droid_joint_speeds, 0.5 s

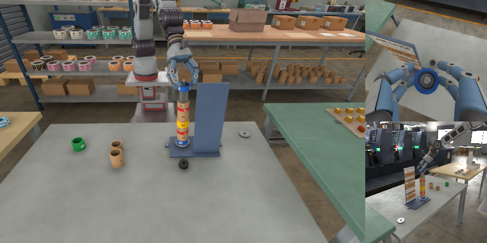R joints -20 17 107 -1 20 91, 910 223 1050, 57 20 -80, 34 -94 1, 45, tips 18 -31 146, 18 31 146, -18 32 147, -18 -31 146. Torso joints 349. Base. Camera 1618 167 1368, -82 6 -57, 5 100 2

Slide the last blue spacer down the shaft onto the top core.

[0.00, 0.11, 0.12, -0.03, -0.23, 0.03, 0.58, 0.000, -0.010, 0.000, 0.000, 0.009, 0.000, 0.000, 0.009, 0.002, 0.000, -0.009, 0.002, 0.000, 0.000, 0.000, 0.000]
